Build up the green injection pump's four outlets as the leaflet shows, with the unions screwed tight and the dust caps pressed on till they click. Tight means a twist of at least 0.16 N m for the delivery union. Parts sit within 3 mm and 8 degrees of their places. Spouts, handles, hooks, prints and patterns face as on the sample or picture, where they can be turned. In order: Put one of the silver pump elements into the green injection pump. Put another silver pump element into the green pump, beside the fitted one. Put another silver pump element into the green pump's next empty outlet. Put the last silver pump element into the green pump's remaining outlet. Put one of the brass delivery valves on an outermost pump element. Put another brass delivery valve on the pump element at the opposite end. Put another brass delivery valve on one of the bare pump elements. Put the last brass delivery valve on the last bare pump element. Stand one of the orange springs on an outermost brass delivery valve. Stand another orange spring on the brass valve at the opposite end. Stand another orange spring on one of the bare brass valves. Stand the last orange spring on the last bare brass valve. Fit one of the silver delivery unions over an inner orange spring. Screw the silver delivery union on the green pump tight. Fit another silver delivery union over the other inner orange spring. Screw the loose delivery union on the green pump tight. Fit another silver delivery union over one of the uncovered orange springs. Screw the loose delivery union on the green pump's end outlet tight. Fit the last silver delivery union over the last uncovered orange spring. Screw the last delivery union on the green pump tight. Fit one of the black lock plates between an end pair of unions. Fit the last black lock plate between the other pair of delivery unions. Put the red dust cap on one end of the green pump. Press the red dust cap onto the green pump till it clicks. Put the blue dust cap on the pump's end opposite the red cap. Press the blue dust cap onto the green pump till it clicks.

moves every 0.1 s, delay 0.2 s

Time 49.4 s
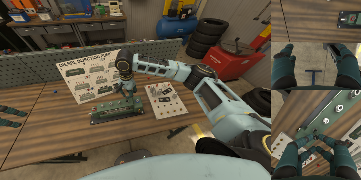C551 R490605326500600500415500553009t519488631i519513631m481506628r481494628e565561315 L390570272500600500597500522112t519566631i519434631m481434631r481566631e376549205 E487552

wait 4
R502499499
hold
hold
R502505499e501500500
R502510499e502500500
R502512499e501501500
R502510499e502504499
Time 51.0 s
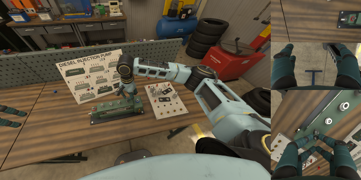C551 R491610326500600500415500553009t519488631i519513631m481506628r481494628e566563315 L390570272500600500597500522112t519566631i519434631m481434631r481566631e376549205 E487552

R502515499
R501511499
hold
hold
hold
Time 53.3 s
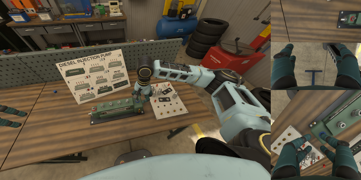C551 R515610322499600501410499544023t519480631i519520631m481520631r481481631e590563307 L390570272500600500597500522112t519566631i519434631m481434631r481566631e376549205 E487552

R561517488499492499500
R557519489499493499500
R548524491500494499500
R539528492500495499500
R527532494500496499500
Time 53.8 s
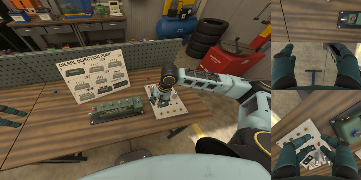C551 R539618318500600500406499533023t519480631i519520631m481520631r481481631e610560291 L390570272500600500597500522112t519566631i519434631m481434631r481566631e376549206 E487552

R517532496
R509528498
R504522499
R502514499500500500500
hold
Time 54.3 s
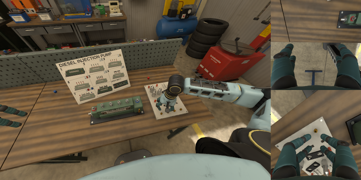C551 R546630317500600500405500530023t519480631i519520631m481520631r481481631e614561285 L390570272500600500597500522112t519566631i519434631m481434631r481566631e376549206 E487552

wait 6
R500500499
hold
R499500499
hold
hold
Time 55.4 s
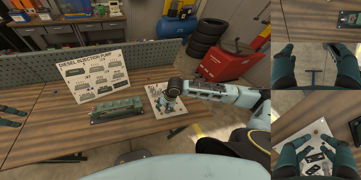C551 R546632317500600500405500530023t519480631i519520631m481520631r481481631e614562285 L390570272500600500597500522112t519566631i519434631m481434631r481566631e376549206 E487552

hold
R500508499
R500516499e498502503
R500521499
R500520499t500504500i500495500m500495500r500504500
R500514498m500490500
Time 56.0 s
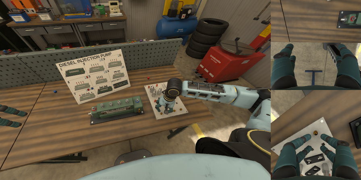C551 R546635317500600500405500530023t519480631i519520631m481520631r481481631e613563286 L390570272500600500597500522112t519566631i519434631m481434631r481566631e376549206 E487552

R501509499t500504500i500495500m500496500r500504500
Rt500505500i500495500m500495500r500504500
Ri500495500m500497500r500504500
Rt500502500r500504500
Ri500498499m500498499r500502499
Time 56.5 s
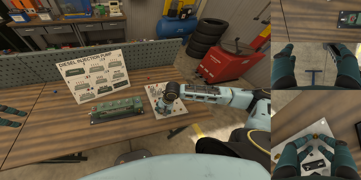C551 R546639317500600500405500530012t519486631i519514631m481513631r481485631e613564287 L390570272500600500597500522112t519566631i519434631m481434631r481566631e376549206 E487552

Rt500505498i500492497m500494497r500506497
Rt500509496i500487494m500489495r500511495
Rt500510496i500486494m500489495r500511495
R501499499m500491496
R500491499
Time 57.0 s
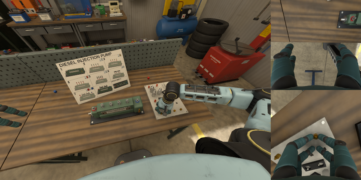C551 R546640317500600500404500530009t519487630i519512630m481506628r481493628e613564287 L390570272500600500597500522112t519566631i519434631m481434631r481566631e376549206 E487552

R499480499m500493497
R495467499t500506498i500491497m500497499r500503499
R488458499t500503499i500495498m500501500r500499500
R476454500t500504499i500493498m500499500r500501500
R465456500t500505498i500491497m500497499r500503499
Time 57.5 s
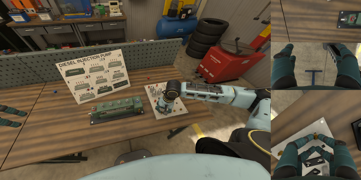C551 R545633317500600500405500530009t519488630i519513631m481506628r481493628e613561287 L390570272500600500597500522112t519566631i519434631m481434631r481566631e376549206 E487552

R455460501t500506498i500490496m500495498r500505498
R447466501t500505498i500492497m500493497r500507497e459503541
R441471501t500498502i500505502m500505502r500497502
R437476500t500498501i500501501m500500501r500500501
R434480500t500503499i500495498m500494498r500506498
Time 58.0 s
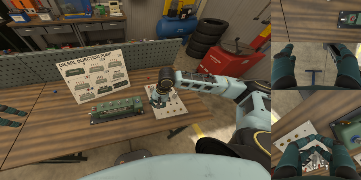C551 R528616317500600500405500530000t519492629i519505628m481505629r481493628e600562301 L390570272500600500597500522112t519566631i519434631m481434631r481566631e376549206 E487552

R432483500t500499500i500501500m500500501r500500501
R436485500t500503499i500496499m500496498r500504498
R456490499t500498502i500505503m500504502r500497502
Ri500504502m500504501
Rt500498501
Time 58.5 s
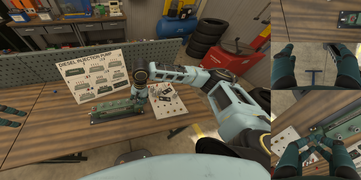C551 R501608318501600500405501530000t519492630i519506629m481506630r481492629e575563313 L390570272500600500597500522112t519566631i519434631m481434631r481566631e376549205 E487552

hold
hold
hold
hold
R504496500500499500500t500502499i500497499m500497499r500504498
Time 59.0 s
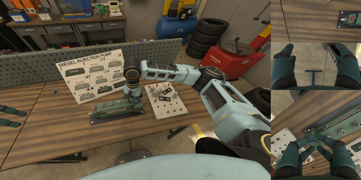C551 R498607318500600500405500530004t519490631i519510631m481510631r481490631e573563313 L390570272500600500597500522112t519566631i519434631m481434631r481566631e376549206 E487552

R509492502500497500500t500505498i500492497m500492497r500509496
R519492507500493501500t500504500i500496500m500496500r500505500
R528495511500488501500i500497501m500497501
R539501517500483500500t500503501i500498501m500497501r500502501
R548506520500480500500t500501500i500498499m500497499r500502499
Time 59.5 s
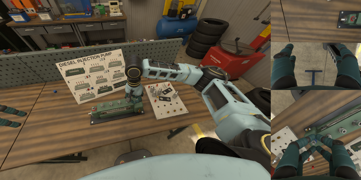C551 R501605319500600500403500525000t519493630i519507630m481508631r481494630e578562312 L390570272500600500597500522112t519566631i519434631m481434631r481566631e376549205 E487552

R553510523500477500500t500505498i500492496m500491496r500509496
R556513524500476500500t500504498i500494497m500494497r500507497
R556516525501476500500i500494498r500506498
R554518524501477499500
R550521523501479499500
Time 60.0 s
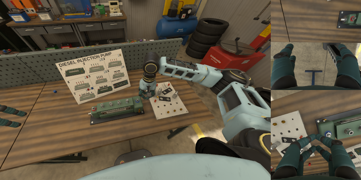C551 R521609328499600500400499495000t519494631i519506631m481507631r481494631e595561304 L390570272500600500597500522112t519566631i519434631m481434631r481566631e376549205 E487552

R545524520500481499500t500503499i500495498
R539527518500483500500
R533529515500486500500r500505498
R524531510501490500500m500495498
R516531506501493499500e503503496
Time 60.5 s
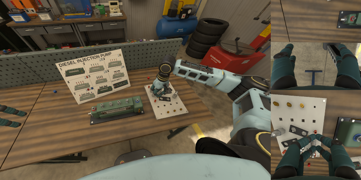C551 R540618338499600499406499467000t519493631i519506631m481507631r481494631e605562296 L390570272500600500597500522112t519566631i519434631m481434631r481566631e376549206 E487552

R509527503
R504522501
Rt500502499i500496498r500504498
R501506499m500496498
hold
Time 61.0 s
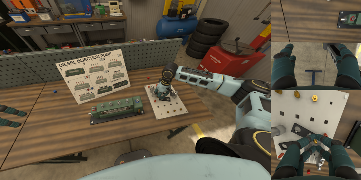C551 R545630340500600500409500460000t519493631i519506631m481507631r481494631e606564295 L390570272500600500597500522112t519566631i519434631m481434631r481566631e376549205 E487552

hold
Rr500504498
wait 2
R501505500499498500500
R501510501499496500500m500496498
R501513502498495500500
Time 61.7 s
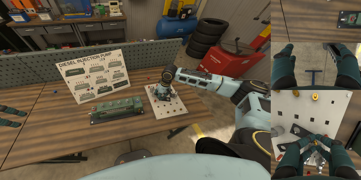C551 R545631340500600500409500459000t519493631i519506631m481507631r481494631e606564295 L390570272500600500597500522112t519566631i519434631m481434631r481566631e376549205 E487552

R501513502
R501510501499498500500
R501508500r500503498
hold
R500502499
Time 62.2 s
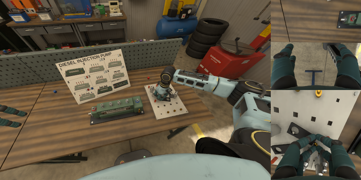C551 R545636341500600498411499455000t519493631i519506631m481507631r481494631e604565296 L390570272500600500597500522112t519566631i519434631m481434631r481566631e376549205 E487552

R500500497499503502500i500497498
R499500494498507504500
R499500492498510506500
R498500491498512507500m500497498
R499500491498513506500
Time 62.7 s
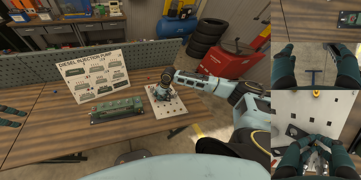C551 R545637340497600496408496461000t519493631i519506630m481507631r481494630e605566295 L390570272500600500597500522112t519566631i519434631m481434631r481566631e376549205 E487552

R499500490498513505500
R499500491498513504500
R499500491499513504500
R500500491499514504500
R500499491500513504500
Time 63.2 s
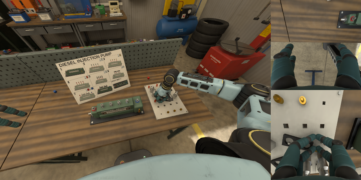C551 R544637337489599495403488479000t519493631i519507630m481507630r481494630e608565292 L390570272500600500597500522112t519566631i519434631m481434631r481566631e376549205 E487552

R501499491500512503500
R501500491500510502500
R502500491500509501500
R502500491500508501500
R502499490500507499500
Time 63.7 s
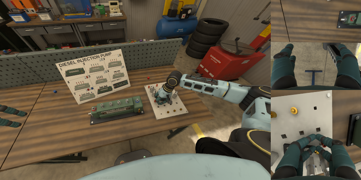C551 R544637333484599498401484495000t519493631i519507630m481507630r481494630e611564289 L390570272500600500597500522112t519566631i519434631m481434631r481566631e376549206 E487552

R502499491500507498500
R502500490499506496500
R502500491499505494500
R502500491499505493500
R502499492500504492500
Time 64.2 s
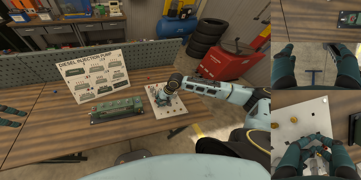C551 R545637330488599498401488505000t519493631i519507630m481507630r481494630e612564287 L390570272500600500597500522112t519566631i519434631m481434631r481566631e376549206 E487552

R501499494500503492500
R500499496500502492500
R500499498500501494500
Rt500501499
hold
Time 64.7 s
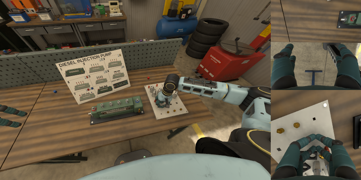C551 R545637328499600499400499509000t519493631i519507630m481507630r481494630e610565290 L390570272500600500597500522112t519566631i519434631m481434631r481566631e376549206 E487552

hold
Rt500502499m500496499
hold
R500497499500499500500
R500492499500498500500
R500489501500495500500
R500491505500489500500
